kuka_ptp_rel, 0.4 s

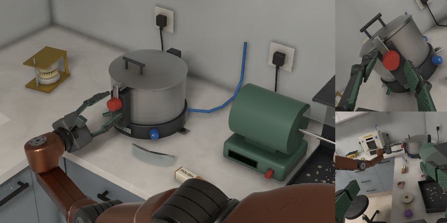R joints 52 54 -44 96 -37 56 -71, 516 -9 362, -12 97 -19, 99 12 -2, 138. L joints 13 43 61 35 -76 67 -154, 505 845 134, 100 0 0, 0 -61 -79, 62. Torso joints 491. Camera -492 -72 1036, 67 48 -56, 59 -81 1

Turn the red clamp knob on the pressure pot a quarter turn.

R: PTP_REL {A1 0.02, A2 -0.05, A3 -0.02, A4 -0.13, A5 0.01, A6 0.06, A7 -0.04}
L: PTP_REL {A1 -8.49, A2 -2.48, A3 2.54, A4 8.11, A5 3.12, A6 2.93, A7 3.49}
L: GRIP(84.6)
